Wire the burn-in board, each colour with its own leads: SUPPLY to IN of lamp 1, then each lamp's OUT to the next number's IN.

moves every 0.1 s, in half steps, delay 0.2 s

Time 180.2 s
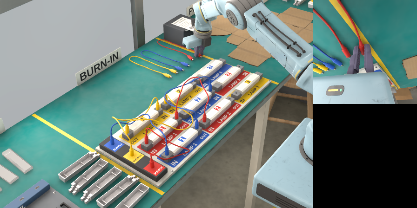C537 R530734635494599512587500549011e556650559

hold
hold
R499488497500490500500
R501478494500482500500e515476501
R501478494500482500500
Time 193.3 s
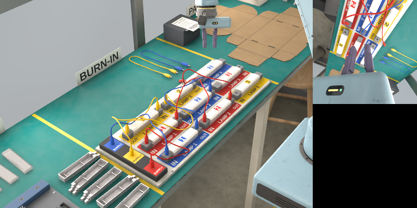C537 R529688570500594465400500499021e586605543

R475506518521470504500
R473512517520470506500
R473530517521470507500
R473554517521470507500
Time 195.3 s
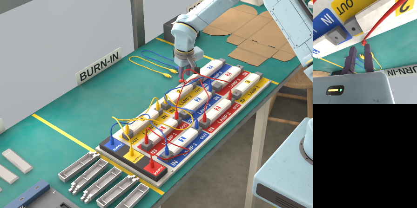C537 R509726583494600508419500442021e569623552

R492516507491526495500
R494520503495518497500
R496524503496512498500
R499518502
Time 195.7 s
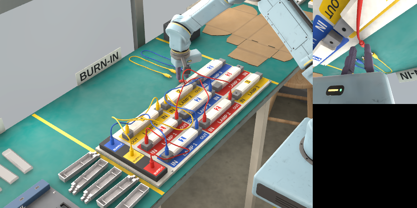C537 R507729585499600503409500460021e565628553

R500512500
R500508500
hold
hold
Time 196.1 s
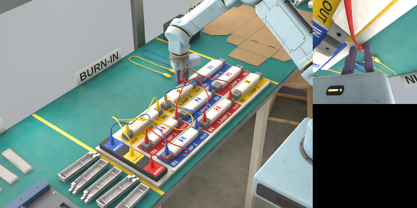C537 R507733585499600502407500463021e563631554

R500504500500500500479
hold
hold
hold
hold
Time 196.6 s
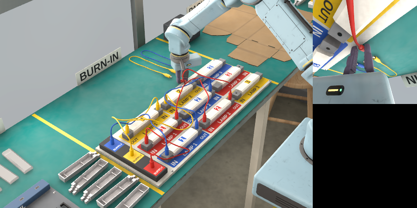C537 R508733585500600502407501463011e563631554

hold
hold
hold
R504474502497502501500
R512440504494506499500
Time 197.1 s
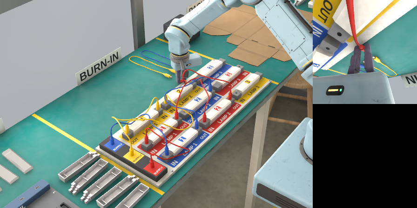C537 R508733585500600502407501463010e563631554

R528414508488510496500e539460495
R537410511484514496500e544464498
R546420515478518495500e544474503
R553438514474522493500e540488510
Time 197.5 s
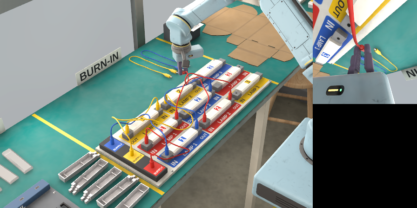C537 R511719586502600496405500469010e570623553

R556470518473524495500
R558498519472526497500
R558510519472526497500
R558512519472524497500
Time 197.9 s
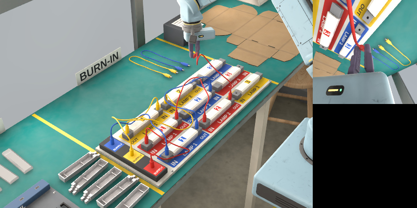C537 R523709590503597477401500485010e579623557

R557512516473524499500
R556514518472524501500
R554512517471524503500
R555512520473526504500
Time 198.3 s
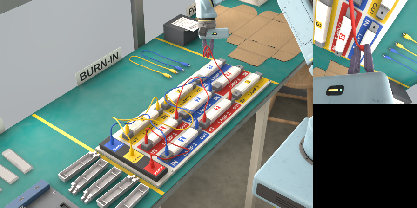C537 R534711593499591459400500502010e585628562

R555512520474524507500
R555512520474524507500
R555512520474524507500
R555510520473526508500
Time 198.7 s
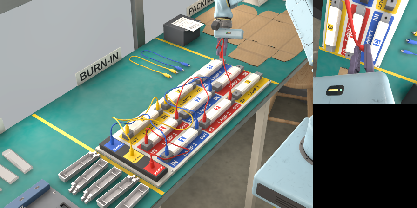C537 R548714598485579441403499523010e597637569

R552514521474524511500
R551516520476524512500e558550519
R543518518481520510500
R532516512486514506500
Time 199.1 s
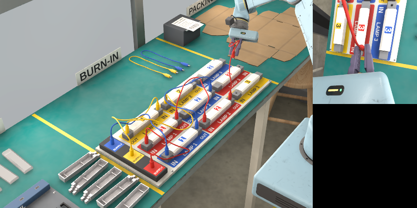C537 R560717603468565431409499542010e609647574

R517512507491508504500
hold
hold
hold
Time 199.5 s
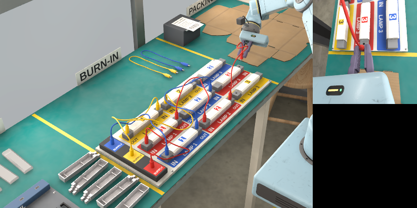C537 R565720605459556429413500550010e613652575

hold
R495504488499500497500
R489508478
R487506477
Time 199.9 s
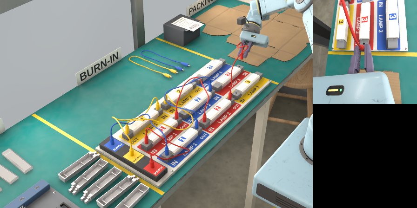C537 R565720605459556429413500550010e613652575

R491506482499500497500
R497506489
R497508496
R498508499
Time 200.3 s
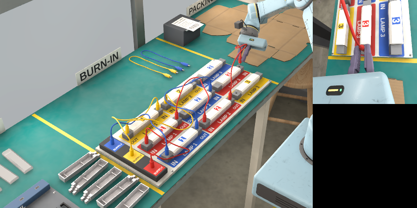C537 R563721600460557428413502550010e613650575

R498508499
R500510500
R500514500
R500520500
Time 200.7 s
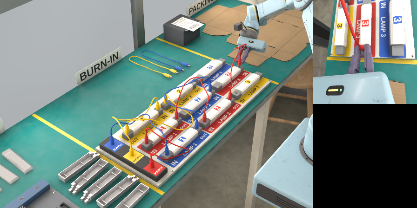C537 R563723600460557428413502550010e612650575

R500522500
R500520500
R500514500
hold
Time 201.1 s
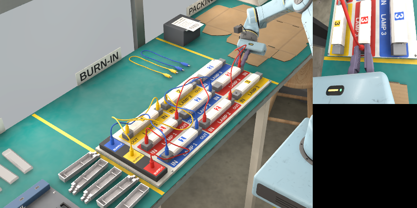C537 R563725600459556428413502550010e612653575

hold
R500508500
R500500500503500499510
hold
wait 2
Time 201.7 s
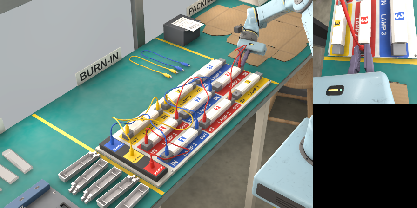C537 R563725600459557428413502550013e612652575

hold
hold
R504476518502502501500
R506448535504504502500
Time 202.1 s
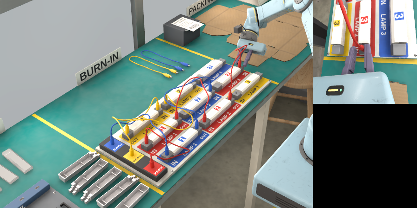C537 R563725600459557428414501550020e612652575

R498422530507510499500
R483412516510516494500e503430477
R472402506511520492500e502416467
R470404502511522492500e495414461
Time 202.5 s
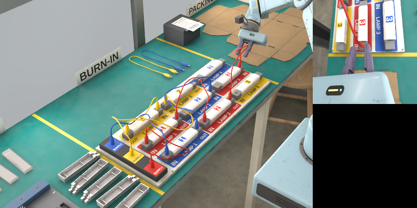C537 R562713605456560433416500555020e612643572

R464410499512524490500e486414459
R462420500511526488500e480420456
R457448500512528486500e477434458
R457478500513528484500
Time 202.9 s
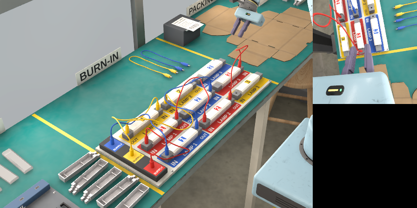C537 R556695606450568445426500567020e611628565

R455494499513530484500
R457500500511530483500
R457502500509530482500
R457502500509530482500
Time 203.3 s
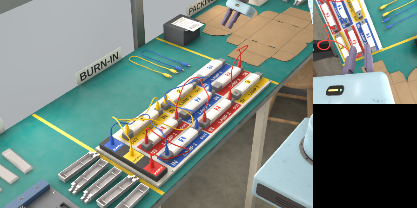C537 R547687606449578464442500582020e605616557

R458500498509530482500
R458502498508530481500
R459504497506530480500
R461508497504530479500
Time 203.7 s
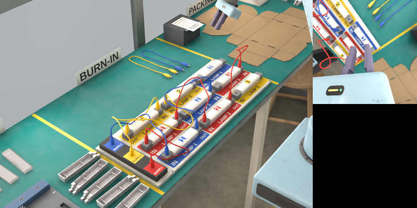C537 R537688605453586481462500593020e595609550

R461520497504530479500
R459532497504530479500
R459542497502530479500
R462548496501530480500
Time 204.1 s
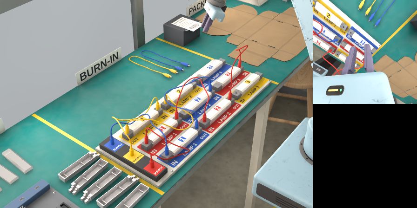C537 R529690605463593494485500599020e583607545

R462550496499530479500
R460550495498532478500
R460550495497530480500
R463550494497530480500
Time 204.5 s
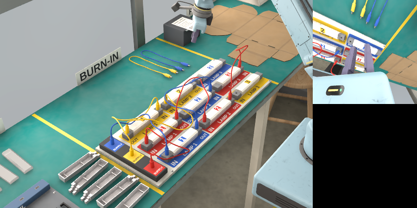C537 R520700604478598502508500600020e568612542

R463550494495530479500
R458550494494530481500
R461550493493530483500
R461550493491530482500
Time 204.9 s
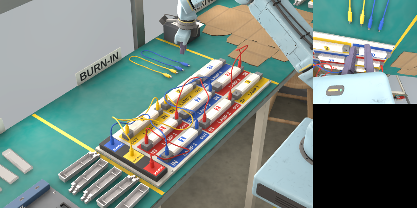C537 R510712603496600502534500594020e549627540

R461550493490530481500
R463546492490528484500
R470538493492522489500
R478528495493516492500
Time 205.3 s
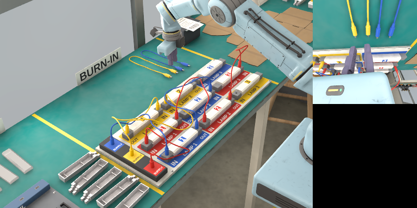C537 R502722601508600495553500585020e540641541

R489514499496508495500
hold
R500500500
hold
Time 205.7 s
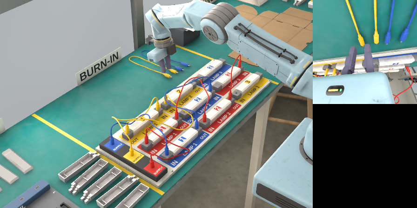C537 R497728600514598489563500578020e536654544

hold
hold
hold
R497510501502502501500
R496520503
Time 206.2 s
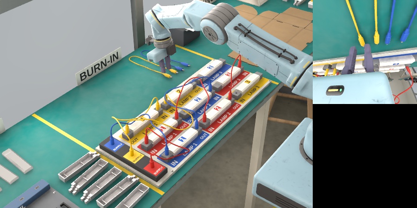C537 R497728600513598489563500578020e536654543

R496524503
R498522504
R499518502
R500512500
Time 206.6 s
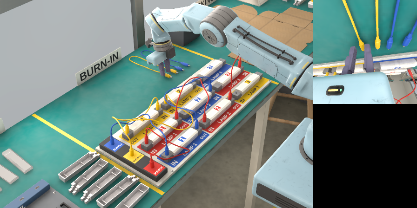C537 R496732601513599490564500577020e536656544

R500506500
R500504500
R500502500
hold
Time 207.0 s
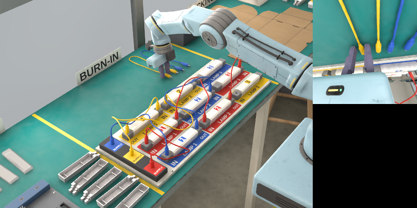C537 R496734601513599490563500577020e536658544

R500498500500500500480
hold
hold
hold
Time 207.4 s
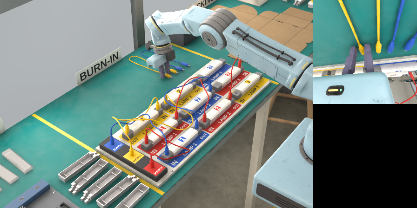C537 R496734601513599490563500577011e536658544

hold
hold
hold
hold
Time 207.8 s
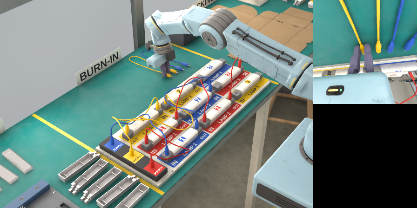C537 R496734601513599490563500577010e536658544

R505496491500486500500
R512494481500472500500e502460492
R515494476500468500500
R514498478500466500500
R513500475500464500500
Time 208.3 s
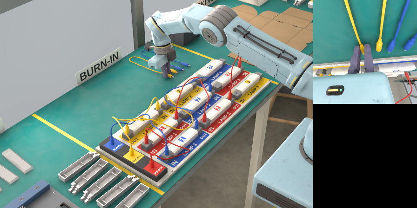C537 R498734599514599491555500584010e536654543

R515500476500466500500
R515502481498470499500
R511504483499474497500
R506504488501482498500
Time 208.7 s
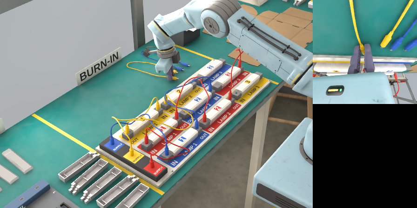C537 R501733594516599495531500595010e536645539

R504502493500490500500
hold
R503502499499498497510
R503500499499500488506
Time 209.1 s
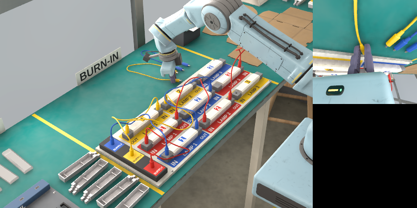C537 R503734591517598498517500599010e537642538

R504498502497500480500
R504498500495500475500
R507500499494500472500
R505504498494500472500
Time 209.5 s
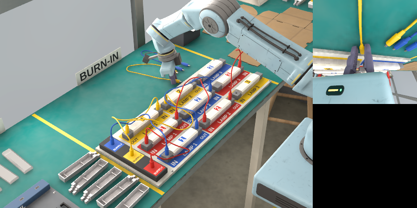C537 R503734591525597496516500599016e534645537

R504508497495500475500
R503506499498500483500
R503506499500500496484
R503508499500500500500
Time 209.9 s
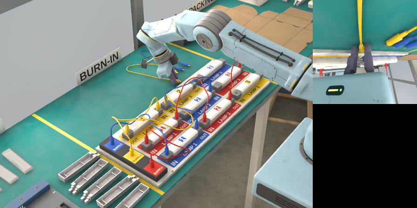C537 R504734591544589493516500599016e530657537

hold
hold
hold
R502508501
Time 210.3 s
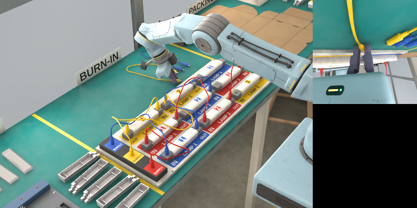C537 R504734591546588493516500599011e530659537

hold
hold
R502478501501500503500
R503446499501498507500
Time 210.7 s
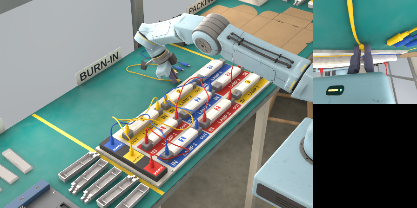C537 R504734591547588493516500599010e530659537

R505422498503494515500
R508420497503490524500
R511424497503486529500
R513432496502486530500
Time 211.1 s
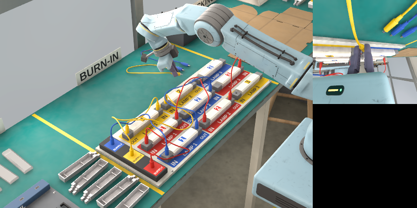C537 R505724591542591495514499599010e532648535

R512446495501486532500
R512460495501486532500
R510468494500486534500
R510474494498486533500e565444509
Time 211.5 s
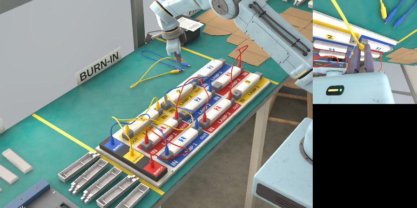C537 R508710589520598500503500600010e542625531

R512476495497488532500
R512476495497488532500
R511476492497486532500
R511476492496486534500
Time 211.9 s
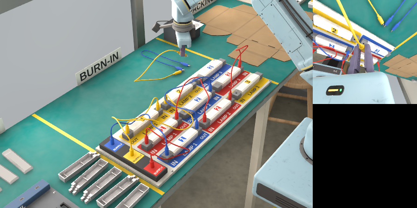C537 R511703588491600499491500600010e559610533

R511478492494486533500
R513478493495486531500
R513478493494486533500
R514482491491486534500
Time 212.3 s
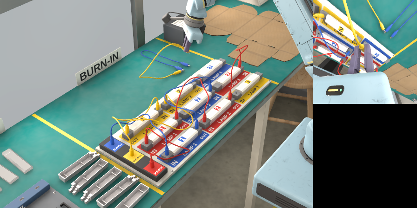C537 R513698586471595495482500598010e570606536

R514492491490486531500
R514504491490486531500
R514524491490486533500
R514544491488486532500
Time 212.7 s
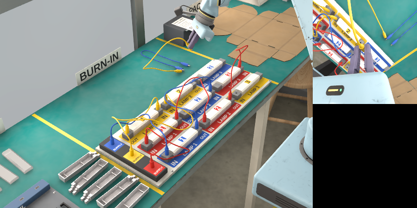C537 R516695584450585485471500596010e585604543

R514552491489486530500
R516556490487486529500
R516560490486486531500e563592569
R515562492487486529500e560600563
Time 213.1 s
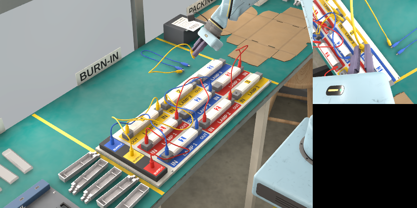C537 R519705582432567470460500592010e601619559

R514554494488488523500
R508540493491492518500
R505524496495496509500
hold
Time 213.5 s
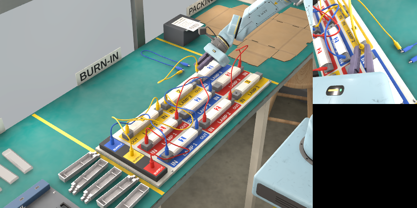C537 R522717580424549457451500587010e611638570

R500500500500500500500
hold
hold
hold
